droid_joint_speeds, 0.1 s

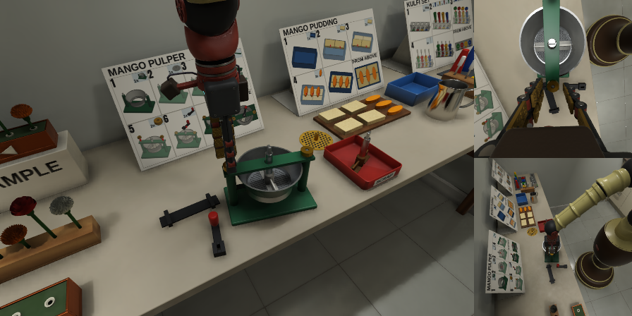R joints -6 19 29 82 -1 50 104, 645 60 164, 0 -1 -100, -99 15 -1, 42. Torso joints 255. Base. Camera 256 168 506, 72 -24 -65, -37 -93 -7

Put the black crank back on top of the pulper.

[-0.10, -0.22, 0.01, 0.18, -0.01, 0.04, -0.66, 0.68, 0.000, 0.000, 0.000, 0.00]
